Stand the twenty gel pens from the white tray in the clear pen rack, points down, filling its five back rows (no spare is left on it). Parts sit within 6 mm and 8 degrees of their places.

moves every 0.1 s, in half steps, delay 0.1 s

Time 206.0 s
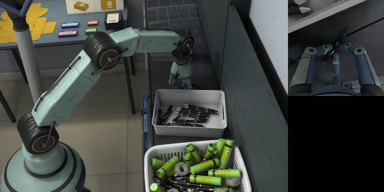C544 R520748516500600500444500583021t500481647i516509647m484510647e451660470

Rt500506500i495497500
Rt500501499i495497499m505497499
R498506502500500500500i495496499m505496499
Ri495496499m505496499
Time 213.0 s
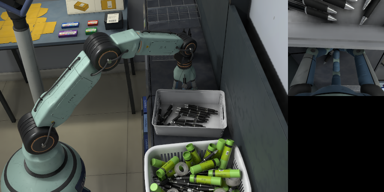C544 R523749508500600500418500557011t500483647i514508646m493506647e452659467

Rt500507497i493496497m506495495
R500504498t500509496i491494495m509493493
R500498500i492495496
R500488500m507493495
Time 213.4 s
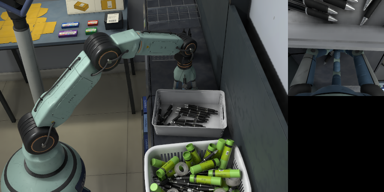C544 R523749508500600499418500557006t500485646i509506644m496506645e452659467

R500462500
R500436500t500507497i497497498m505494497
R500416500t500505498i498498499m503495498
R502402500
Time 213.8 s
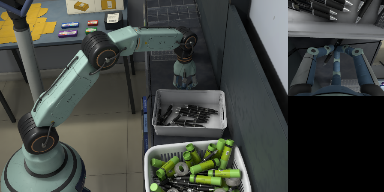C544 R523736508500600499418500557001t500489645i509504644m496503645e450656466

R500400500t500503499i496499498m505497497
R500410500t500504499i495499498m506496497
R500432500500500500500t500501502i500501503m500499502
R500458502t500501502
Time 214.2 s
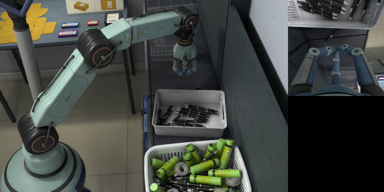C544 R523717508500600500418500557000t500490645i509504645m496503645e448653465

R500480502t500502501i499501502
Rt500505500i495499500m501499500
Rt500506500i494498500
hold
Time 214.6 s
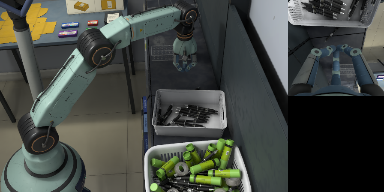C544 R523714508500600500418500557000t500492648i508505648m495504648e448654465

Rt500504498i495498497m505496497
R502498502t500505497i494497496m506495496
R503494508t500499498i499499497m501498497
R506488517t500491499i506504499m492504499
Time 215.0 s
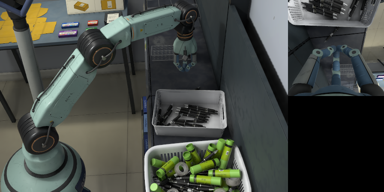C544 R523714509500600499418500557000t500492647i508504647m495504647e448654466

R509482525t500486499i511507499m486507499
R511480527
R509482523
R504488517
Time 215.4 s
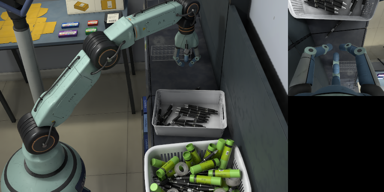C544 R525710514500600499418500557025t500479646i518510646m483510646e452661470

R501494508502500500500
hold
hold
hold
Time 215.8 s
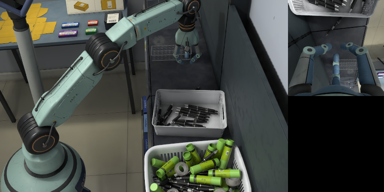C544 R525709515500600500418500557027t500478646i519511646m481511646e452662471

R502512498500502500500
R502528496498506500500t500504499i496497498m505497498
R503550490498512502500t500502500i498499500m502499500
R504568486500516502500t500502499i497498499m503498499
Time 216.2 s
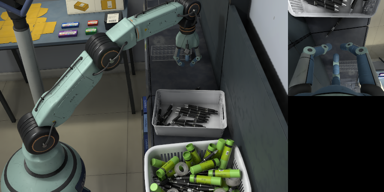C544 R526715514499600499421500561022t500481646i517510645m484510646e452661470

R504580482500518500500t500500501i500500501m500500501
R504586480500520498500t500502499i498499499m502498499
R502588482500520498500t500498501i502501501m499501501
R502584484500516500500t500502499i497498499m503498499
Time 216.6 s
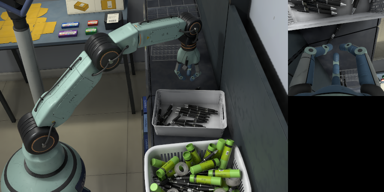C544 R526733511500600499430500572020t500481646i516509645m484509646e452660468

R501572488500512500500t500499501i501501501m499501501
R501556494
R496538496500494498500i501501501
R492524495500484498500
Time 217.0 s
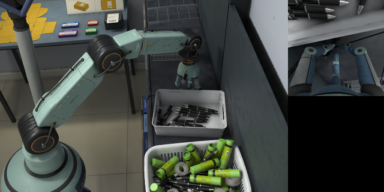C544 R526746509500600499433500574022t500480647i516510646m484509646e454661468

R489514493500476500500
R487510492500474500500
R491506495500482500500
R494504497500490500500
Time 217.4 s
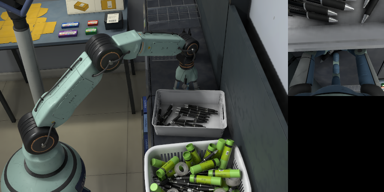C544 R524749507500600500422500562022t500480647i516510646m484509646e453659467

hold
hold
Rt500505500i497498500m504499500
Rm504498500
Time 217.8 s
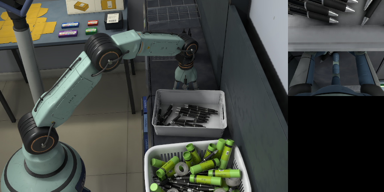C544 R524749507500600500421500561021t500481647i516510646m484509646e452659466

Rt500505500i496497500
R500504500t500506500i496497500m504498500
Rt500501500i496497500m504498500
Ri496497500m500499500
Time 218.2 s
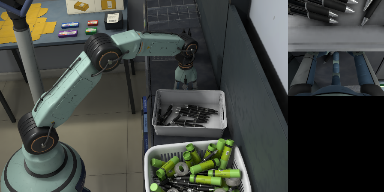C544 R524748507500600499421501561014t500485648i513508647m488508647e452659466

Rt500500499i495496500m499500500
Ri495496499
Ri494496499
Ri494496499
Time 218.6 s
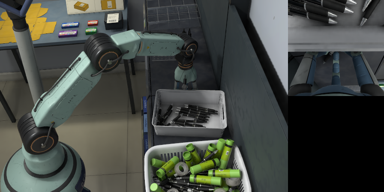C544 R523748507500600499421500561013t500483647i510506647m487507647e452659466

hold
Rt500503499i498498499m502499499
Rt500507497i495496496m506496497
Rt500510496i491493494m510494495
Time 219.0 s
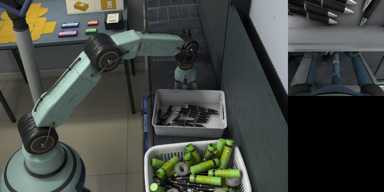C544 R524748507500600499421500561010t500483647i507506647m489507646e452659466

Rt500510496i491493494m509495495
R502498502
R500490502
R500466502
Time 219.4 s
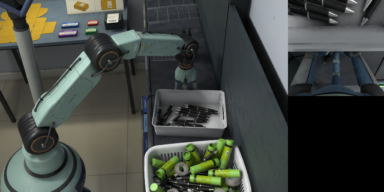C544 R524748507500600499421500561005t500485647i505506646m492505644e452659466

R502440500
R500418500
R500404500
R502400500
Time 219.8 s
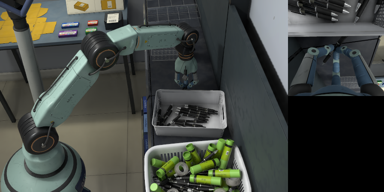C544 R524731507500600500421500561004t500486647i504506646m492505644e449655465

R500406500
R500428500i493495496
R500454500m506498498
R500480500t500501502i499499502m500502503
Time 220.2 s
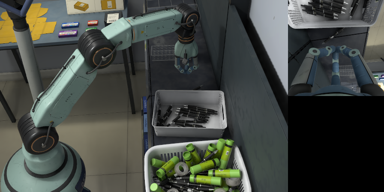C544 R524715507500600500421500561000t500490645i504502645m492503644e448654465

hold
Rt500503501m502501502
Rt500505500m505499500
Rt500498500i506503499m498502500
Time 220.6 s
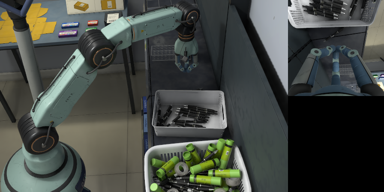C544 R524714507500600500421500561000t500491647i505503648m492504647e448654465

R504496502500504500500t500487499i514508498m489507499
R507494507500508500500i513507499
R513488513500512500500
R514484520500516500500
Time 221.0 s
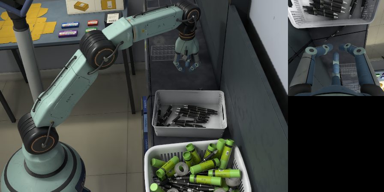C544 R525713509500600500424500565025t500479646i517510647m482510646e450657466

R516484522500520500500
R514484520502520500500
R511488513502514500500
R507492509500510500500
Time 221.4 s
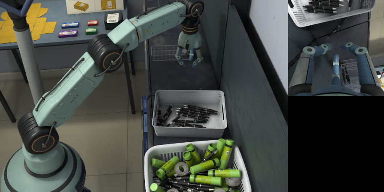C544 R528709513500600500433500575028t500478646i519511647m481511646e455664470

hold
hold
hold
R500514498498502500500t500503500i498499500m503499500
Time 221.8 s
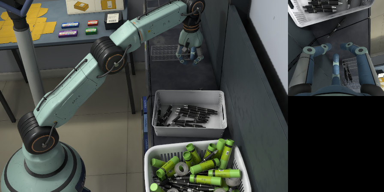C544 R529709513500600500435500576028t500478646i519511647m481511646e455666471

R498532496496504500500t500503499i495497498m504498499
R495558493494508497500t500502500i498499500m502499500
R493582491492510495500t500502499i496497498m503498498
R489592489492510495500t500499501i501500501m499500501
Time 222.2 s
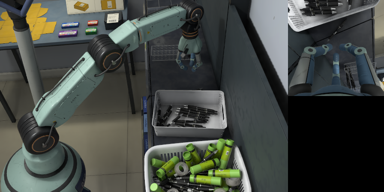C544 R528721512501600496439504579021t500481646i516509646m484510646e453662470

R489596487493510493500t500502500i496498499m504498499
R491592489495508493500t500505498i493496497m507496497
R493582491498506496500t500500501i501501500m500500501
R494564495t500498501
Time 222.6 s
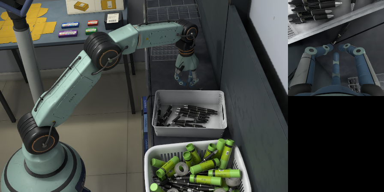C544 R526741509505600492445509583012t500484645i511506644m488507644e452660470

R494544499504500500500m495503502
R490530503509500505500t500499500
R489518505511500507500
R492510503509500507500
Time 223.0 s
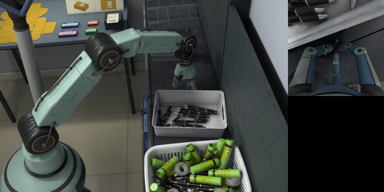C544 R524748510502600497445504583022t500480646i516509646m483510646e452660469

R494510503508500505500
R498504504504500502500
Ri501501501
hold
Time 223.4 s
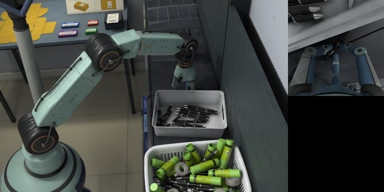C544 R524749510500600500445500583022t500481646i516509646m483509646e453660468

hold
Rt500505500i497498500m503498500
hold
Ri496498500m504498500
Ri496498500m504498500
Rt500500499i496498500m504498500
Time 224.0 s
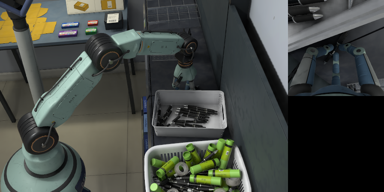C544 R523749510500600500445500583016t500484647i514508646m486508646e453660468

Ri496497500m504498500
Ri496497500m504497500
Ri496497500m504497500
Rt500500501i495497500m504497500
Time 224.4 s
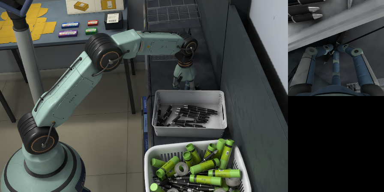C544 R523748511500600500445500583011t500482646i510506647m490506647e453660468

Ri495497500m505497500
Ri495497500m505497500
Rt500503499i498498499m502498499
Rt500507497i494496496m506496496
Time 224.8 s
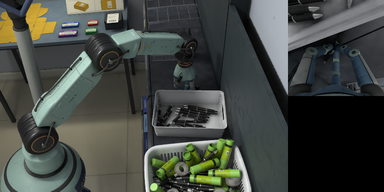C544 R523748511500600500445500583008t500481648i507504648m493505648e452660468

Rt500510495i490494493m510494493
R500502500
R500494500t500510496
R500476500
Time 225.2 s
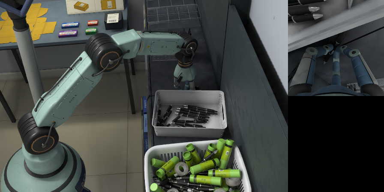C544 R523748510500600500445500583005t500483647i506504646m494504646e452660468

R502450500
R502424500
R500408500
R500402500
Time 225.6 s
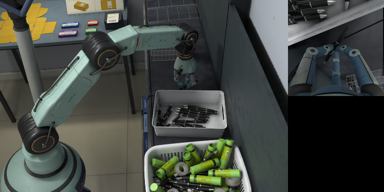C544 R524733510500600500445500583005t500483647i506504646m494504646e450657467

R500402500
R500420500
R500444500
R500470500500500500500
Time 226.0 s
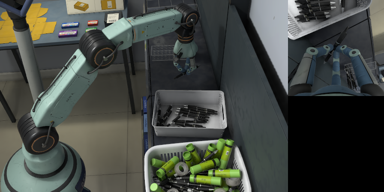C544 R523716510500600500445500583005t500483647i506504646m494504646e449655466

R500488502
hold
R500500500
hold
R500502502496498498500
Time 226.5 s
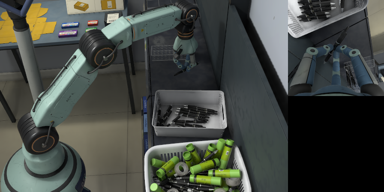C544 R523714510500600500445500583005t500483647i506504646m494504646e449655466

R499502510491492493500
R496504520481482486500
R494506532468470478500
R491508541457460471500
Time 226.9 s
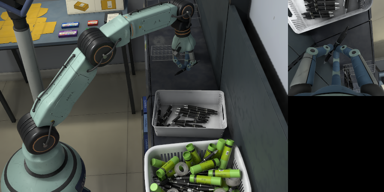C544 R523715514511599487435517574005t500483647i506504646m494504646e446656472

R490506551450452464500
R492504557444444462500
R492502557440442461500
R492504555440440463500
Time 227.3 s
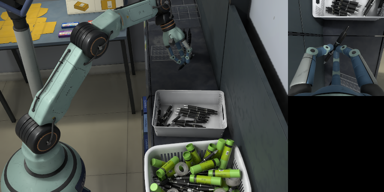C544 R523716524546580460424558529005t500483647i506504646m494504646e438656484

R492506553439440465500
R492506551437440467500
R492504551437440469500
R492504553437438469500
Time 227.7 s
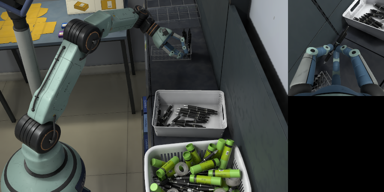C544 R522716536580544460442574465005t500483647i506504646m494504646e431657491

R492504553437438471500
R494506554437436471500
R496506554439436471500
R496506556441436469500
